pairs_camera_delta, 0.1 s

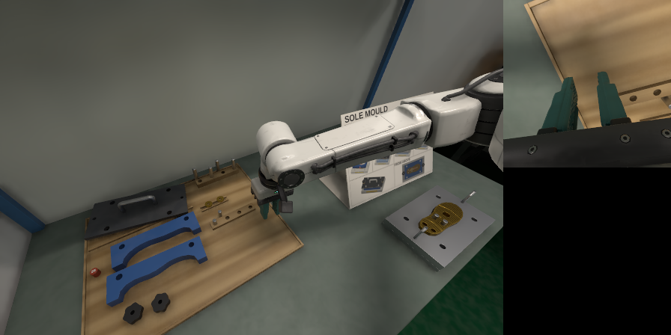R 51 119 552, 0 74 67, -92 26 -28, 27. Base. Head -35 42. Camera 538, 0 -74 -67

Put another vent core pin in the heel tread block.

position x=-64 y=+1 z=+0 rotation rx=+0.0 ry=+0.7 rz=+0.6 | base forward=+0 left=+0 turn_left=+0.0 | head pan=+0.1 tilt=+0.0
